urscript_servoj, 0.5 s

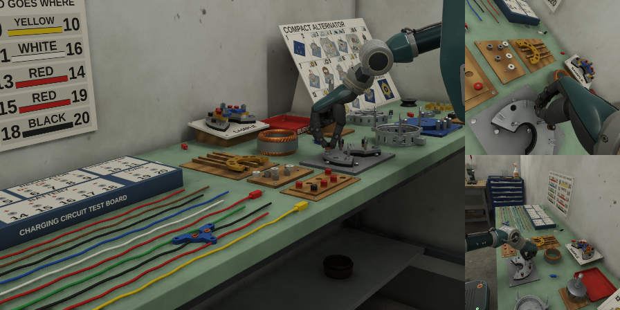R joints 84 73 -103 107 72 -37 17, 527 -276 41, -1 0 -100, 91 41 -1, 5, tips 15 36 125, 24 54 126, 6 57 126, -10 43 56, -22 42 51. Torso joints 710. Base. Camera -178 815 368, 66 -71 -27, -74 -67 -4
servoj([1.4673, 1.2808, -1.7966, 1.8611, 1.2629, -0.6460, 0.2902])
rq_move(241)
set_thumb([0.015, 0.036, 0.125])
set_index([0.024, 0.054, 0.126])
set_middle([0.006, 0.057, 0.126])
set_ring([-0.010, 0.043, 0.056])
set_little([-0.022, 0.042, 0.051])
set_torso([0.710])
set_base([0.000, 0.000, 0.0000])

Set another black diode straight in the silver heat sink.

servoj([1.4557, 1.2752, -1.7994, 1.8510, 1.2571, -0.6330, 0.2902])
rq_move(255)
set_thumb([0.015, 0.044, 0.122])
set_index([0.023, 0.050, 0.124])
set_middle([0.006, 0.051, 0.123])
set_little([-0.022, 0.042, 0.050])
set_base([0.000, 0.000, 0.0002])
